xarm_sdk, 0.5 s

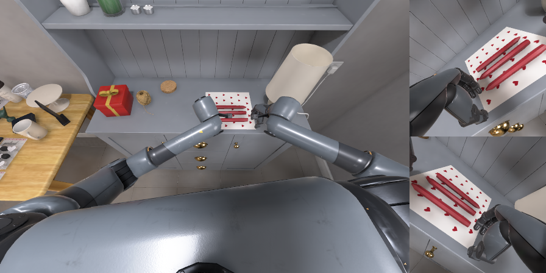R 463 -309 938, -8 2 -100, 99 -13 -8, 37, tips 17 20 124, 26 74 124, 6 73 124, -15 74 121. L 498 -78 936, -9 1 -100, -99 13 9, 38, tips 17 -20 124, 26 -74 125, 6 -74 125, -15 -74 121. Base. Camera 114 -9 1504, 47 -6 -88, -13 -99 0
right.set_servo_cartesian([462.8, -309.4, 938.4, -175.2, -0.3, 82.4])
right.set_gripper_position(327)
right.move_thumb(16.9, 20.0, 123.5)
right.move_index(26.0, 73.5, 124.5)
right.move_middle(5.6, 73.3, 124.5)
right.move_ring(-15.0, 74.0, 121.4)
left.set_servo_cartesian([498.0, -78.4, 935.5, 175.0, -0.2, -97.6])
left.set_gripper_position(332)
left.move_thumb(17.0, -19.7, 123.8)
left.move_index(26.0, -73.7, 124.8)
left.move_middle(5.6, -73.7, 124.6)
left.move_ring(-15.0, -73.9, 121.1)
base.move(0.0, 0.0, 0.0)

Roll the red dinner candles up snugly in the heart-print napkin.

right.set_servo_cartesian([458.4, -309.7, 907.0, -175.1, -0.3, 82.4])
right.set_gripper_position(325)
right.move_thumb(17.0, 19.7, 123.5)
right.move_index(26.0, 73.6, 124.4)
right.move_middle(5.6, 73.4, 124.5)
right.move_ring(-14.7, 74.1, 121.4)
left.set_servo_cartesian([496.7, -79.4, 903.9, 175.0, -0.2, -97.6])
left.set_gripper_position(334)
left.move_thumb(17.1, -19.6, 123.8)
left.move_index(25.9, -74.1, 124.8)
left.move_middle(5.6, -73.3, 124.6)
left.move_ring(-15.3, -73.8, 121.1)
